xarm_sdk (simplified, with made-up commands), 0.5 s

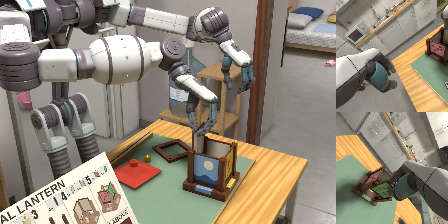R 784 -130 194, 12 -34 -93, 98 18 6, 0, tips 21 47 153, 34 66 154, 9 67 155. L 741 180 231, -1 0 -100, -100 0 1, 26, tips 21 -35 153, 33 -81 155, 9 -81 154. Base. Camera 1347 -1025 734, -55 72 -41, 80 60 -1
right.set_servo_cartesian([783.8, -130.2, 194.0, 176.6, 20.8, 99.1])
right.set_gripper_position(0)
right.move_thumb(21.4, 47.5, 152.8)
right.move_index(33.9, 66.4, 154.0)
right.move_middle(8.8, 66.8, 154.6)
left.set_servo_cartesian([740.8, 180.5, 231.0, 179.4, 0.1, -90.1])
left.set_gripper_position(186)
left.move_thumb(21.3, -34.8, 153.4)
left.move_index(33.5, -81.1, 155.1)
left.move_middle(9.2, -81.2, 154.3)
base.move(0.0, 0.0, 0.0)

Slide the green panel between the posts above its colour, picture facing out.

right.set_servo_cartesian([783.9, -130.5, 137.0, 176.5, 20.9, 99.2])
right.move_thumb(23.3, 63.4, 147.5)
right.move_index(32.1, 58.8, 151.4)
right.move_middle(8.1, 58.8, 150.7)
left.set_servo_cartesian([740.8, 180.5, 230.9, 179.4, 0.1, -90.1])
left.set_gripper_position(187)
left.move_thumb(21.4, -34.5, 153.4)
left.move_index(33.5, -81.2, 155.0)
left.move_middle(9.2, -81.2, 154.2)
base.move(0.0, -0.1, 0.0)
